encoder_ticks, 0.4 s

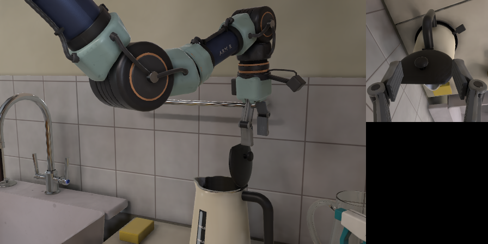R joints 26 38 77 2 -108 -99, 514 -246 346, 14 -3 -99, -95 28 -14, 65. Torso joints 572. Camera -201 -363 486, 92 37 -15, 37 -93 0
2347,2483,2929,2069,824,921,65,572

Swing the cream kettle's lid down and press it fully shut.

2370,2526,2827,2072,868,857,65,572
